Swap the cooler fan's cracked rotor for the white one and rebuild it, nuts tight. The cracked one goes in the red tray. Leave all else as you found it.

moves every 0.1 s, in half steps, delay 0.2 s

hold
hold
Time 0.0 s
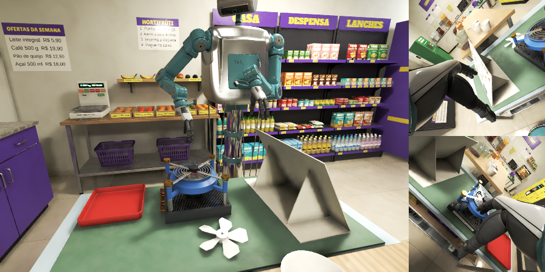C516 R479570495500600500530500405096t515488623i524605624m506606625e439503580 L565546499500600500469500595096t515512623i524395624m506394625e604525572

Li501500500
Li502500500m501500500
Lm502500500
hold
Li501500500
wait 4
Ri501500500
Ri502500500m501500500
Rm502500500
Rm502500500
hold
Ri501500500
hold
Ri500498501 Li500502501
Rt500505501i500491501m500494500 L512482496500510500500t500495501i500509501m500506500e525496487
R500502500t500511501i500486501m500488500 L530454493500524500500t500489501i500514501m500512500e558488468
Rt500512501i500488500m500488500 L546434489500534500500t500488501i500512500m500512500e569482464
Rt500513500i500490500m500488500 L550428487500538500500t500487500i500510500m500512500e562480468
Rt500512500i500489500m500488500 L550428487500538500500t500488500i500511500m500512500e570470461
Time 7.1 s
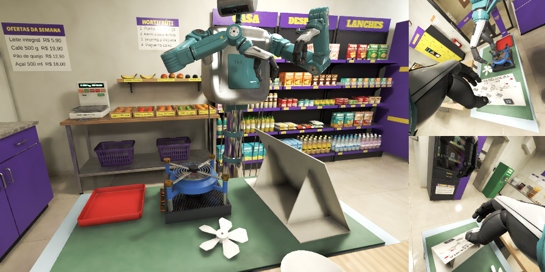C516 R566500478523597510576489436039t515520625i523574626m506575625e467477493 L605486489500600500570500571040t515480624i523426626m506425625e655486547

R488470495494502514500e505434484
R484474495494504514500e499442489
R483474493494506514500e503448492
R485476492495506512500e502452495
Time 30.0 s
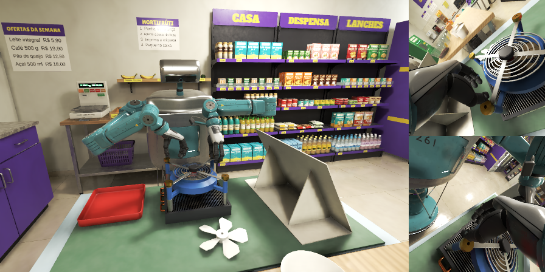C516 R467584464499600501587500550034t522520625i524570625m506569625e385567460 L514585458500600501464500593024t518470623i524431626m507431625e577536500

R496504491t481494497 Lt498504500
Rt483494498 Lt500504500
Lt501503500
Rt485494498 Lt502503500
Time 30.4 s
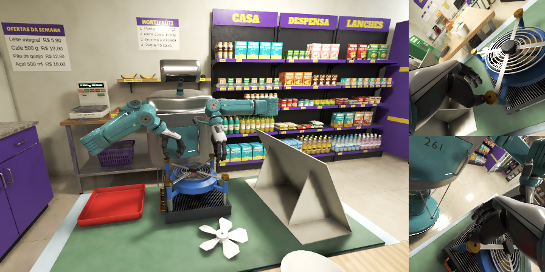C516 R465585465499600501586500550031t512523624i524570625m506569625e383568461 L515585461500600500465500594029t512474624i524431626m507431625e578537501

Rt485494498 L501502496t503502501
Rt486494499 L501502494
Rt487495499 Lt504500501
Lt504500500
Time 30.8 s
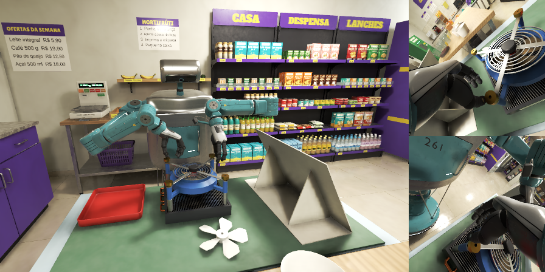C516 R465585465499600501587500550031t512523624i524570625m506569625e383568461 L515585460500600500465500594031t512477624i524431626m507431625e578537501

Rt488495499 Lt504499500
hold
R493504484t489495499 L495502505t504500500
R478502477 L490502520
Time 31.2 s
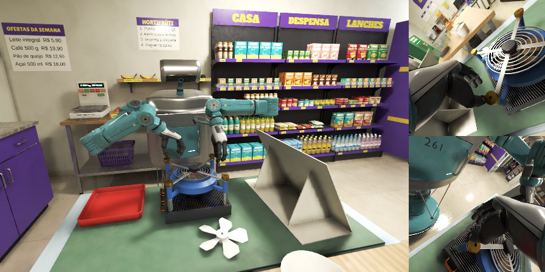C516 R465585465499600501587500550031t513523624i524570625m506569625e383568461 L516585460500600500465500594030t514476624i524431626m507431625e578537501

R475502466 L478502526e488490489
R483502453t488490500 L464502517t504502500
R502504451t487490500 L460500497t505500500
R525504460 L468502479t505496500
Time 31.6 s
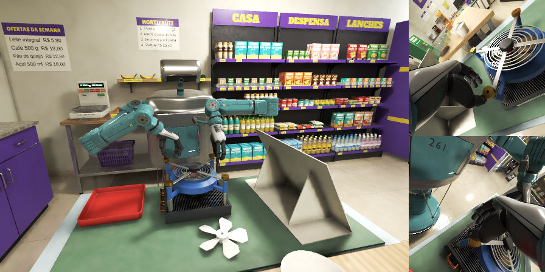C516 R461585462499600501586500550028t516526624i524570625m506569625e381567462 L513585465500600500465500594032t513478624i524431626m507431625e575536499

R536500483t501502500 L484502468t502494499
R536498506t510505500 L502500464t500493499
R526500522t511506500 L517500469t498495499
R513500534 L531500480
